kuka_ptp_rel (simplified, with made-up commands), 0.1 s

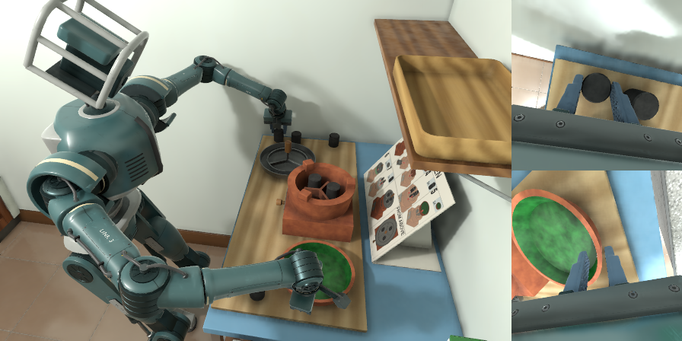R joints 85 38 -94 64 -72 70 -148, 595 -220 85, 7 35 -93, -17 -92 -36, 24. L joints 89 77 -106 89 -115 80 -72, 426 573 63, 0 43 -90, 100 0 0, 40. Torso joints 387. Base. Camera 574 -750 876, -15 78 -61, 98 17 -2

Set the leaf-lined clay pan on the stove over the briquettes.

R: PTP_REL {A1 -0.19, A2 0.11, A3 -0.01, A4 0.08, A5 -0.02, A6 -0.22, A7 -0.10}
L: PTP_REL {A1 1.21, A2 0.06, A3 0.45, A4 0.80, A5 0.26, A6 1.87, A7 -0.37}
L: GRIP(30.7)
SET_torso({t1 1.9})
